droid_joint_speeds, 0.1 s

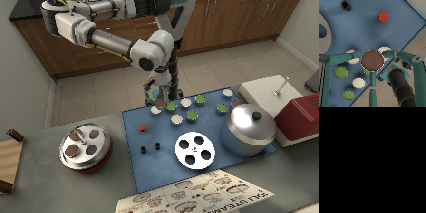R joints 117 60 -115 109 -80 82 43, 464 -249 130, 0 0 -100, -100 -4 0, 48, tips 0 -31 199, 26 15 199, -26 15 199. Torso joints 339. Base. Camera 922 -424 734, -58 21 -79, 36 93 -1

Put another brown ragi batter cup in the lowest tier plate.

[0.03, 0.42, 0.04, -0.23, -0.10, 0.21, -0.59, 0.81, 0.000, 0.000, 0.000, 0.000, 0.000, 0.000, 0.000, 0.000, 0.000, 0.000, 0.000, 0.000, 0.00]
